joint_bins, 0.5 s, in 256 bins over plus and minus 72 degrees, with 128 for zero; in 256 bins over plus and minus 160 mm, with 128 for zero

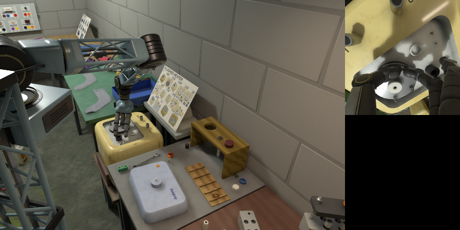R joints 38 94 53 84 -86 60 -140, 714 -88 28, -14 -1 -99, -99 -9 14, 6, tips 0 -17 159, 30 101 173, 0 12 162, -30 101 173. Torso joints 821. Camera -456 -644 878, 83 19 -52, 23 -97 0

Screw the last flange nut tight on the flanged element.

131 127 128 129 133 122 179 0 128 130 127 128 125 129 128 125 125 128 126 129 127
